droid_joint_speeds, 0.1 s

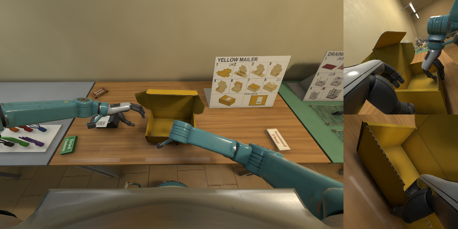R joints 37 15 -71 106 13 -96 60, 358 -28 16, -23 -15 -96, 96 15 -25, 0, tips 18 37 124, 17 48 122, 5 47 122. L joints 84 58 -116 93 -2 33 88, 430 168 116, -15 -54 -83, -52 75 -40, 50, tips 15 -14 124, 21 -79 125, 4 -79 125. Torso joints 347. Base. Head 0 55. Camera 125 0 593, 58 0 -82, 0 -100 0

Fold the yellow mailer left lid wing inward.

[0.00, 0.00, 0.00, 0.00, 0.00, 0.00, 0.00, 1.00, 0.000, 0.000, 0.000, 0.000, 0.000, 0.000, 0.000, 0.000, 0.000, -0.24, 0.15, 0.17, -0.04, 0.44, 0.00, 0.12, 0.48, 0.000, 0.000, 0.000, 0.000, 0.000, 0.000, 0.000, 0.000, 0.000, 0.000, 0.000, 0.000, 0.00, 0.00, 0.00]
